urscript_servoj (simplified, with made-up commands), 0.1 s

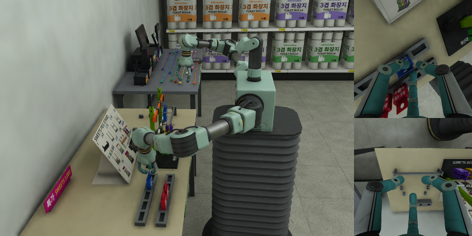R joints 136 73 -122 96 146 -120 -2, 424 -479 314, 4 5 -100, 44 90 6, 44, tips 0 -30 147, 26 15 147, -26 15 146. L joints 91 52 -106 97 -98 72 -66, 504 243 105, 1 -31 -95, 6 -95 31, 16, tips 0 16 147, 14 -8 147, -14 -8 147. Torso joints 345. Base. Camera 118 1583 1052, 16 -89 -44, -99 -16 -3
right: servoj([2.3719, 1.2697, -2.1342, 1.6751, 2.5510, -2.0961, -0.0364])
right: rq_move(176)
right: set_thumb([0.000, -0.030, 0.147])
right: set_index([0.026, 0.015, 0.147])
right: set_middle([-0.026, 0.015, 0.146])
left: servoj([1.5918, 0.9075, -1.8580, 1.7011, -1.7110, 1.2628, -1.1533])
left: rq_move(226)
left: set_thumb([0.000, 0.016, 0.147])
left: set_index([0.014, -0.008, 0.147])
left: set_middle([-0.014, -0.008, 0.147])
set_torso([0.345])
set_base([0.000, 0.000, 0.0000])

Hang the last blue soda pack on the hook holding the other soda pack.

right: set_index([0.026, 0.015, 0.146])
right: set_middle([-0.026, 0.016, 0.147])
left: servoj([1.5891, 0.9060, -1.8578, 1.6994, -1.7125, 1.2594, -1.1524])
left: rq_move(227)
left: set_thumb([0.000, 0.017, 0.147])
left: set_index([0.013, -0.007, 0.147])
left: set_middle([-0.013, -0.007, 0.147])
set_base([0.000, 0.000, 0.0005])
